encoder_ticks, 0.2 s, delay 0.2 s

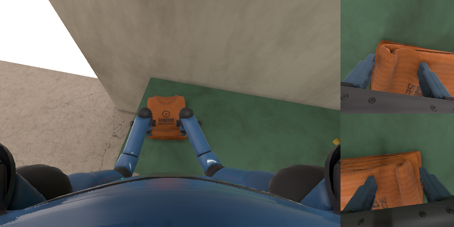R joints -20 6 87 -1 -89 -71, 465 -83 903, 7 0 -100, -100 -1 -7, 80. L joints -13 4 90 -1 -89 -77, 466 133 903, 7 0 -100, 100 1 7, 80. Torso joints 840. Base. Head 0 60. Camera 97 0 1749, 50 0 -87, 0 -100 0
1823,2113,3039,2031,1037,1243,80,1904,2088,3068,2037,1034,1172,80,840,0,0,2048,2047,2733

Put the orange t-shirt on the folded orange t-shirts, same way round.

1829,2144,2998,2043,1016,1237,56,1913,2114,3038,2044,1008,1164,56,840,0,0,2048,2047,2733
